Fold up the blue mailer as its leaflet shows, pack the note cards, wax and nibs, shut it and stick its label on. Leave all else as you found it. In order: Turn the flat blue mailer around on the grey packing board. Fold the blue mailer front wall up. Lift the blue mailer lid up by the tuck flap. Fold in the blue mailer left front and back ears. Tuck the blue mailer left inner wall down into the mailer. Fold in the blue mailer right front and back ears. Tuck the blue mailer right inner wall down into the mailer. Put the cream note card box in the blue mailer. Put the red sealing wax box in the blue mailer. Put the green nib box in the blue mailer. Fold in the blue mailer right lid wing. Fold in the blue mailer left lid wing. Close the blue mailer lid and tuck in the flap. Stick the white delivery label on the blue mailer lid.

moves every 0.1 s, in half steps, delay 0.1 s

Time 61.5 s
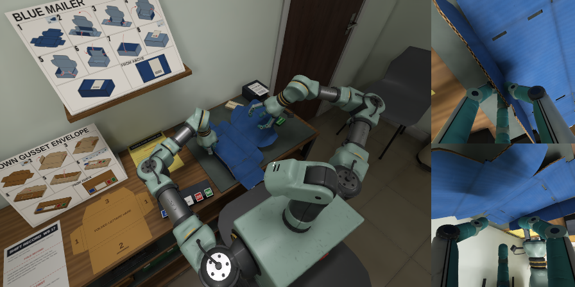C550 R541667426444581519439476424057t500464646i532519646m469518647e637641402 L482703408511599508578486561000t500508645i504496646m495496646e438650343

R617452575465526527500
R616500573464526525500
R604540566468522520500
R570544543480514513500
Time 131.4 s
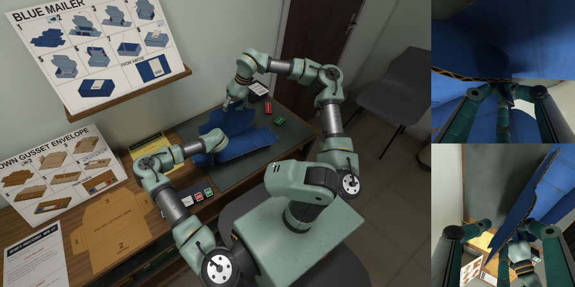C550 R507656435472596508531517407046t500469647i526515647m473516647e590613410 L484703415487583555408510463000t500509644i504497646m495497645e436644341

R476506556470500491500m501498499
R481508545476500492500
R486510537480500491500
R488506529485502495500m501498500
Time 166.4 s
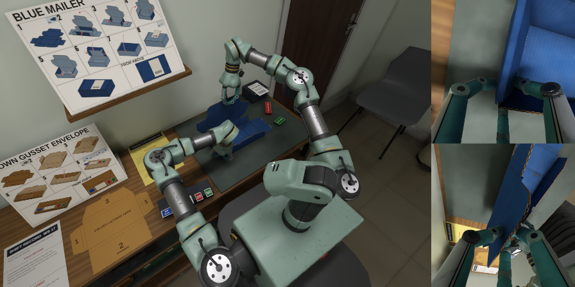C550 R504657442483597481539489409000t500493646i507504645m497506645e568613408 L495706402488596525526478594029t500526646i518490644m483490644e444643347

Lt500494498i497502499m502502499
Lt500493498i496503499m504503499
Lt500492497i495503498m506503498
Lt500492497i494504497m507504497
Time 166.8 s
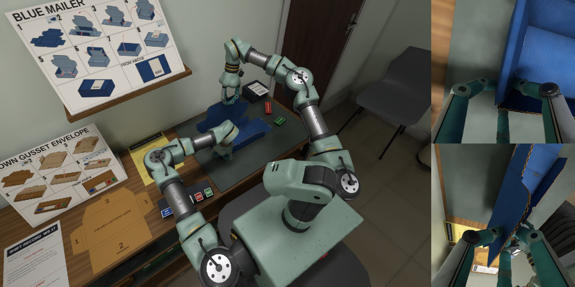C550 R504657442483597482539489408000t500493646i507504645m497506645e567613408 L495706402488596525526478594025t500523646i516490644m484491644e444643347

R503502493 L498496497t500492498i492505497m508504497
R505504492 L497496495502500499500t500493498i490505496m509505496
Rm532476461 L496494493500500500500t500493497i489505495m510505495
L496494493t500492497i488505495m511505495
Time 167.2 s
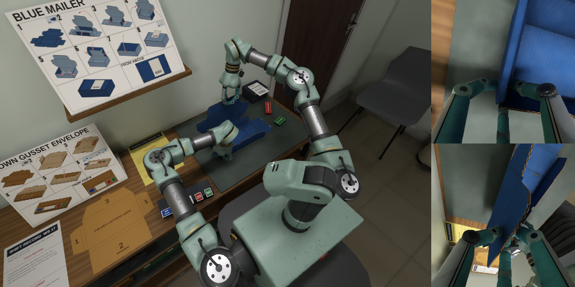C550 R504657441483597482539489408000t500493646i507505645m497506645e568613408 L495706402488596526526478594020t500520645i515492644m486492644e444643347

R502504496 L498494494498498501500t500491496i488505494m511505494
Rt500527482 L498496494498498501500t500490495i488505493
R502504496502500499500 L500496496t500488495i487506493m511505494
Li486507492
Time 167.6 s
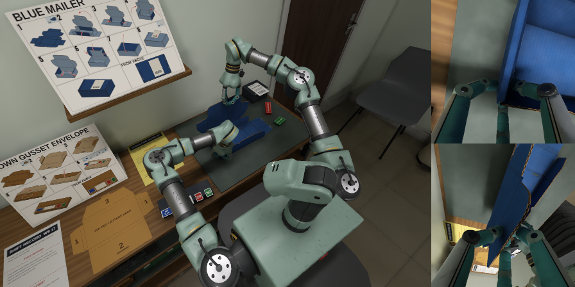C550 R504657441483597482539489408000t500493646i507505645m497506645e569613409 L494705402488596525526479594018t500520645i514492644m488493643e444643347

L498494497t500487494i485507491m511505493
Lt500486494i484508491m512506493
Lt500485493i484509490m513507493
Li483509489m513507492
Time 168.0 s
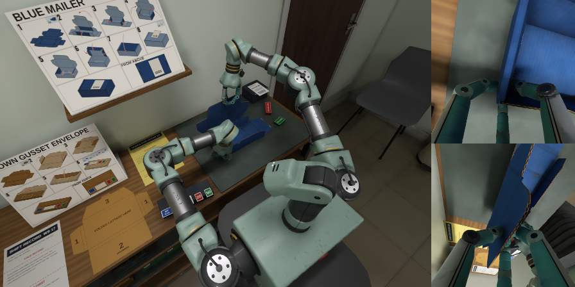C550 R504657441483597483539490408000t500493646i507505645m497506645e569613409 L494705402487596525526479594017t500520645i514492644m489493643e444643347

Lt500484492i482510488m514508491
Lt500483492i481511488m514508491
Lt500483491i480511487m515508490
Lt500482491i479512486m516509490
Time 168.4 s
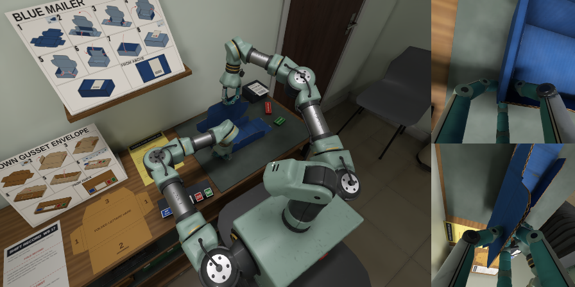C550 R504657441483597483539490408000t500493646i507505645m497506645e569613409 L494705402488596525526479594016t500519645i513492644m489493643e444642347

Lt500481490i479512485m517509489
Li478513484m518510488
Lt500480489i477513483m519510487
Rm533476460 Li476514482m519510486
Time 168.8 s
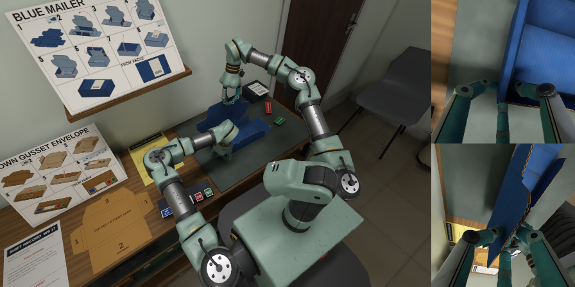C550 R504657441483597483539490408000t500493646i507505645m497506645e569613409 L494705402488596525526479594015t500519645i513492644m490493643e444643347

Lt500479488i475514481m520511485
hold
Lt500478488i474515480m522512484
Rt500526482 Lt500478487i473516478m523512483
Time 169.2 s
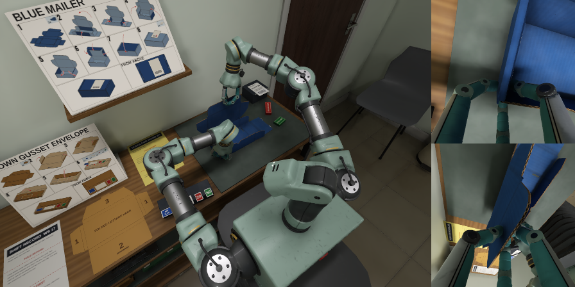C550 R504657441483597483539490408000t500493646i507505645m497506645e569613409 L494705402488596525526479594015t500518644i513492644m490493643e444643347

Lt500477487i472516477m523512482
Lt500477486i471517476m524513481
hold
Lt500476486i470517474m525513480
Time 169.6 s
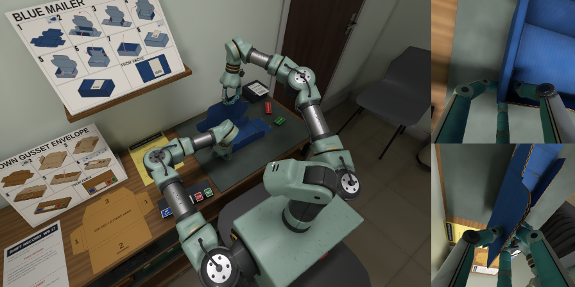C550 R504657441483597483539490408000t500493646i507504645m497506645e569613409 L494705402488596525526479594014t500517644i513492644m490494643e444643347

Lt500476486i469517473m526513479
hold
hold
hold
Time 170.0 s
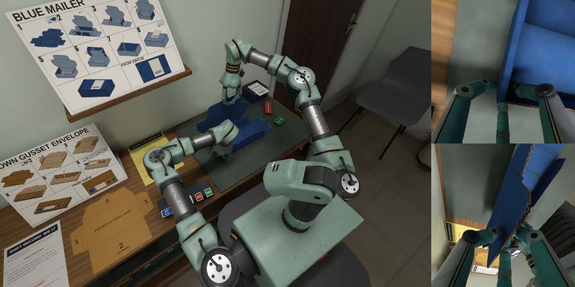C550 R504657441483597483539490408000t500493646i507504645m497506645e569613409 L494705402488596525526479594013t500516644i513492643m490494643e444643347

hold
Lt501478487i468517472m527513478
Rt500526483
hold
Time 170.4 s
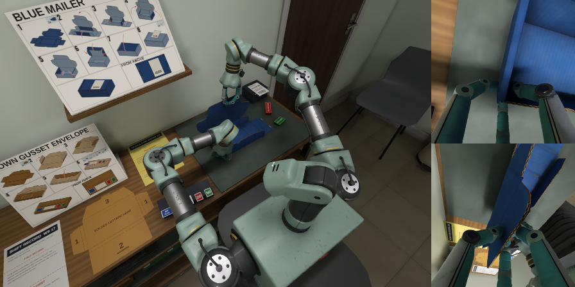C550 R504657441483597483539490408000t500493646i507504645m497506645e569613409 L494705402488596524526479594012t500515643i513492643m490494643e444643347

hold
L498496497
Lt501480488i468517471m527512478
hold
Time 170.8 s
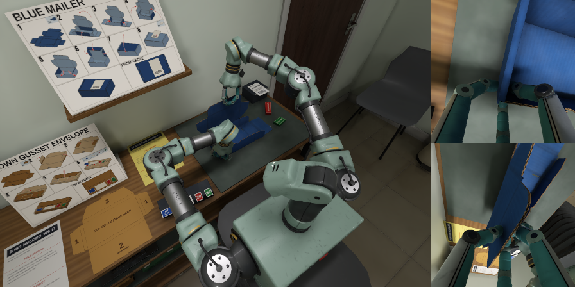C550 R504657441483597483539490408000t500493646i507504645m497506645e569613409 L494705401488596524526480594008t500513643i512493643m493494641e444643347

R500504496m533476459 Lt501483489i472515474m518511485
Lt501483489
Lt501483489m517512486
L501496497507500500500t501483489
L500496496513502499500
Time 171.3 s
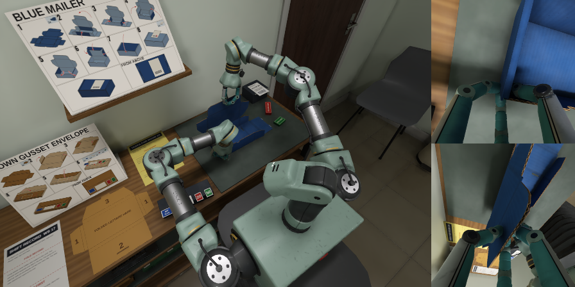C550 R504657441483597483539490408000t500493646i507504645m498506645e569613409 L494705401487596524526479594004t500512642i509494642m497493639e444643347

L500496496521504499500t501483489m516513487
L500496496522504498500t501482489
L500496496522502498500t501482488i472515474
L500494496518502498500t501481488
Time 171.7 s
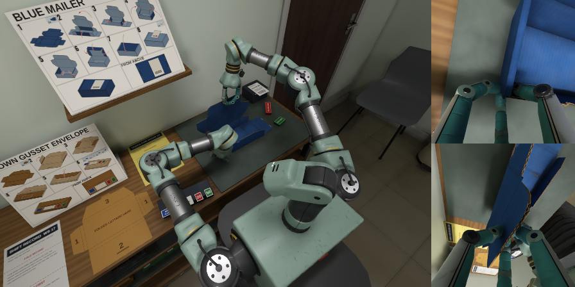C550 R504657441483597483539490408000t500493646i507504645m498506645e569613409 L494705401489593535527469591005t500513643i509494641m496493639e441644345

L501494497512502497500t501481487m515513487
Lt501480487i475516476m515513488
L502496499504500500500t500478485i479517481m519515482
hold
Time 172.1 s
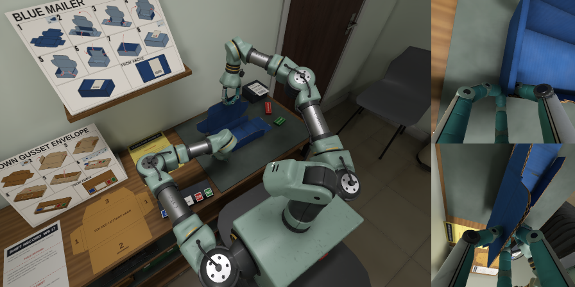C550 R504657441483597483539491408000t500493646i507504645m498506645e569613409 L494705401491591540527464589005t500514644i506492640m496494639e439645344

hold
L500496500497500499500
L500498500491500501500t500483489i484514487m513512488
L499500503485498502500t500489493i490510493m507508494
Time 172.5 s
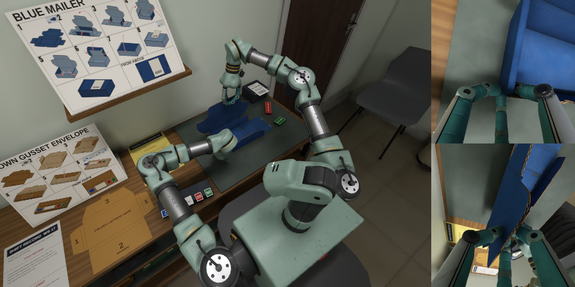C550 R504657441483597483539491408000t500493646i507504645m498506645e569613409 L494705401490592539527465590005t500514644i506492640m497494639e439645344

L501504502483498504500t500493495i495507496m502506497
L501508502481496503500t500496497i498505498m499504499
L500508500482498502500t500498499i501504500m497502501
L500508500t500499500i502503501m496500502
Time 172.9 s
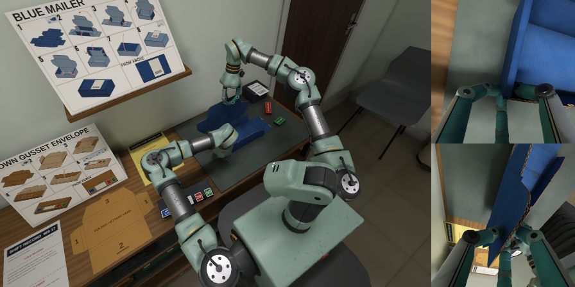C550 R504657441483597483539491408000t500493646i507504645m498506645e569613409 L494706401488595528526475593005t500515643i506492640m496495639e442644346

Lt500500501i503503501m496499502
Lt500498500i499504500m500499501
Lt500498500i498503499
Rm533476458 Li497502499m502500500
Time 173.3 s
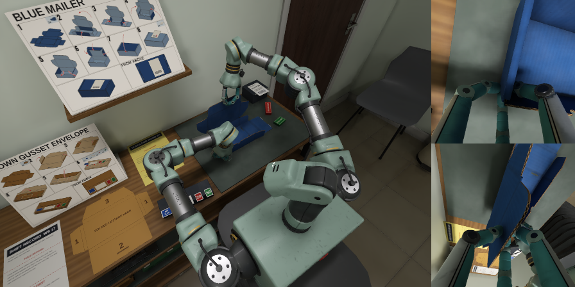C550 R504657441483597483539490408000t500493646i507504645m498506645e569613409 L494707401488596525526479594008t500515644i509493642m492494641e444644347

Lm502500500
Lt500499500i497501499
Rt501526483
Rt501526483 L499498498i499501500m500501500
Rt501526483 L499496498t500501500i501500500m499500500
Rt501526483 L500494500t500502500i502499500m498499500
Rt501526483 L498490501t500504500i503499500m497498500
Rt501526483 L499484503t500504500i504498500m496498500
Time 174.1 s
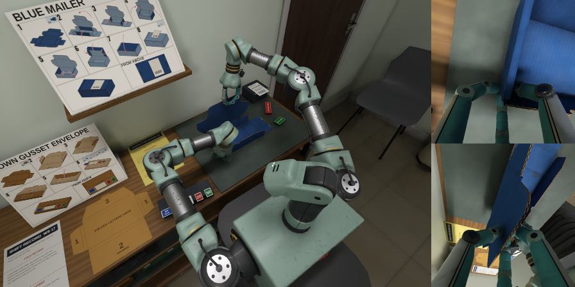C550 R504657441483597483539490408000t500493646i507504645m498506645e569613409 L494707401488596525526479594010t500516645i510492643m492493642e444643347

Rt501526483 L498480501501502502500t500510501i511495502m487494502
Rt501526483 L496476500501516509500t500510501i512495503m486494503
Rt501526483 L493476500501532516500t500508501i510496503m488495503
Rt501526483 L488474500502544522500t500504501i506497502m493497502
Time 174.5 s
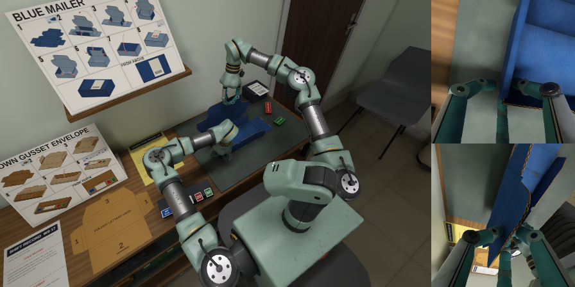C550 R504657441483597483539490408000t500493646i507504645m498506645e569613409 L494704402487596526529479594031t500526645i519488644m481488644e444641347

Rt501526483 L488474500503548524500
Rt501526483 L487470501502550525500i502499501m498499501
Rt501526483 L485470502500550526500
Rt501526483 L482466509500548526500
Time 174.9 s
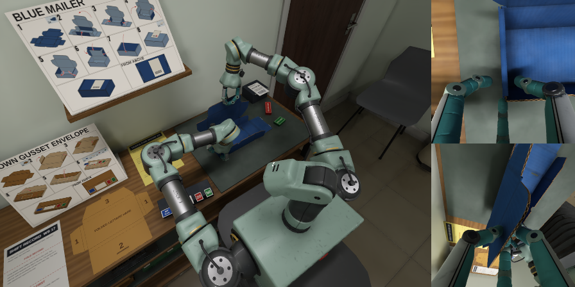C550 R504657441483597483539490408000t500493646i507504645m498506645e569613409 L492700403481593531556484581043t500530646i525485646m475485646e445634346

Rt501526483 L476464515499548524500
L460470519497544521500
Rt501525484 L447482517495538518500
Rt501525484 L457492511498524511500
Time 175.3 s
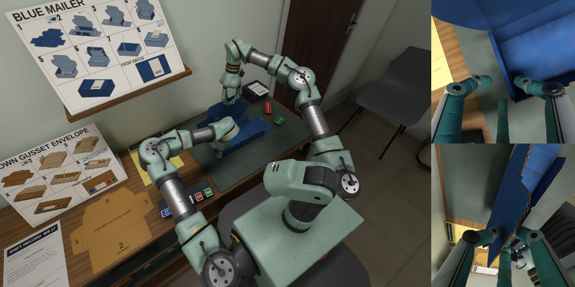C550 R504657441483597483539490408000t500493646i507504645m498506645e569613409 L488694405478590536579495561044t500530646i526485647m474485646e445626344

Rt501525484 L479496504499512506500
Rt501526484
Rt501526484
Rt501526483
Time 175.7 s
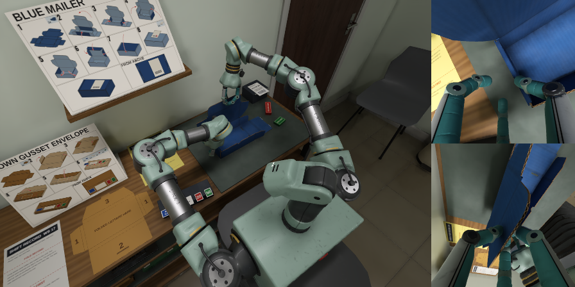C550 R504657441483597483539490408000t500493646i507504645m498506645e569613409 L482693407477590537585500552044t500530646i526485647m474485646e442625342

Rt501526483
Rt501526483
Rt501526483 L499498498
Rt501526483 L498496497
Rt501526483
Rt501526483
Rt501526483 L499498498
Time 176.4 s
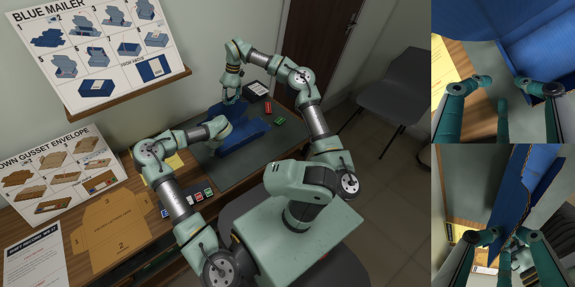C550 R504657441483597483539491408000t500493646i507504645m498506645e569613409 L482693407477590537585500552044t500530646i526485647m474485646e442625342

Rt501526483
Rt501526483
Rt501526483m533475458 L501500497
Rt501526483 L501504497
Rt501526483 L501510497
Rt501526483 L501518497
Rt501526483 L501524497
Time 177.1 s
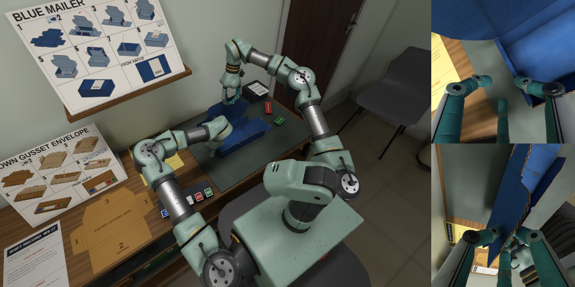C550 R504657441483597483539491408000t500493646i507504645m498506645e569613409 L482694407477590537585500552044t500529646i526485647m474485646e442626342

Rt501526483 L498530497t500501501
Rt501526483 L497534495
Rt501526483 Lt500504502
Rt501526483
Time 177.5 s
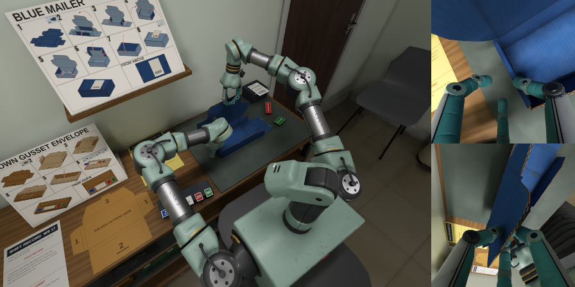C550 R504657441483597483539491408000t500493646i507504645m498506645e569613409 L483695407478589540585497552042t500527645i526485647m474485646e441627342

Rt501526483 Lt500506503
Rt501526483 Lt500506504
Rt501526483 Lt500507504
Rt501526483
Rt501526483 Lt500508504
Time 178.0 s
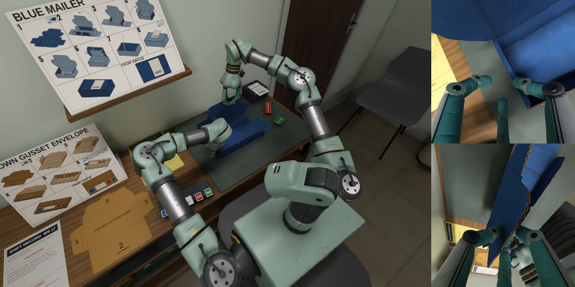C550 R504657441483597483539491408000t500493646i507504645m498506645e569614409 L483695407479589540585497552042t500527645i526485647m474485646e441628342

Rt501526483 L497520495t500509504
Rt501526483 L497504495
Rt501526483 L495488496t500509504
Rt501526483 L498476497t500509504
Rt501526484 L511460495497490495500t500505502
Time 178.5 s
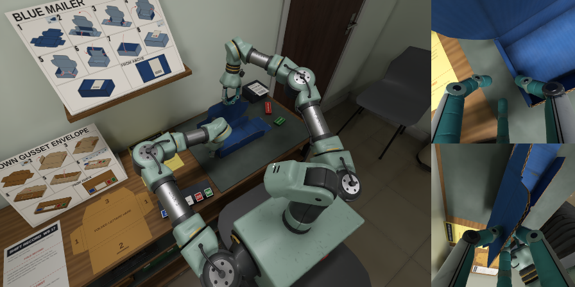C550 R504657441483597483539491408000t500493646i507504645m498506645e569613409 L482695407478590538585498552046t500532648i526485647m474485646e441627342

Rt501526484 L533450488497472481500t500497499
Rt501526483 L550450485496452467500t500494497
Rt501526483 L557462485497438462500t500494497
Rt501526483 L558474487499430461500
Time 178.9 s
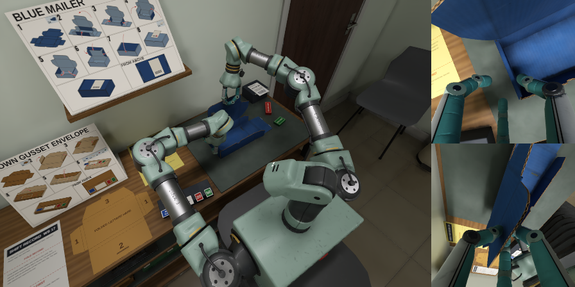C550 R504657441483597483539490408000t500493646i507504645m498506645e569613409 L486687406482592534577492564046t500533648i526485647m474485646e443623342

Rt501526483 L556482488499426461500e516532521
Rt501526483 L554484492499426461500
Rt501526483 L550492497497426462500
Rt501526483 L546500506494426464500
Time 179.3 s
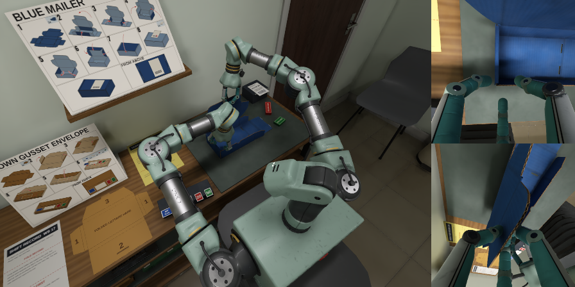C550 R504657441483597483539490408000t500493646i507504645m498506645e569613409 L497684404491596527539478590044t500530647i526485647m474485646e446627345

Rt501526483 L543510511492424465500
Rt501526483 L540516517488424467500
Rt501526483 L538520519488424467500
Rt501526483 L533532519486430471500
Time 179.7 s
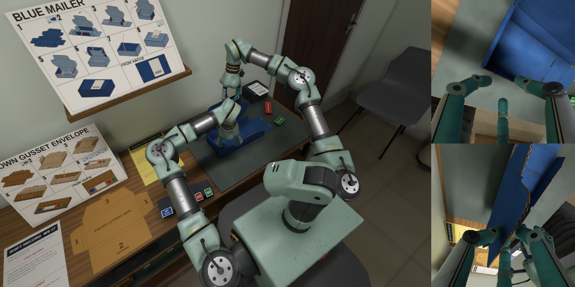C550 R504657441483597483539490408000t500493646i507504645m498506645e569613409 L505685406501598521490479597044t500530647i526485647m474485646e450634349

Rt501526483 L530554517488438474500
Rt501526483 L521568510491454482500
Rt501526483 L512570504
Rt501526483 L503556501
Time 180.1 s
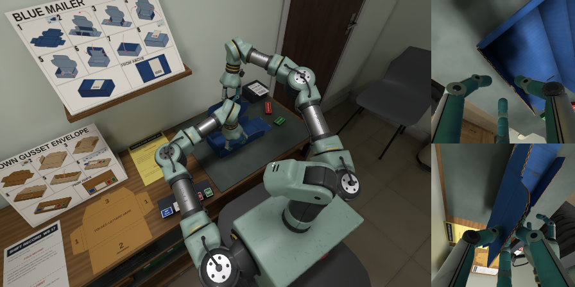C550 R504657441483597483539490408000t500493646i507504645m498506645e569613409 L511694409510598515451492587044t500530647i526485647m474485646e454645353

Rt501526483 L501540497
Rt501526483 L499524498500500500500
Rt501526483
Rt501526483
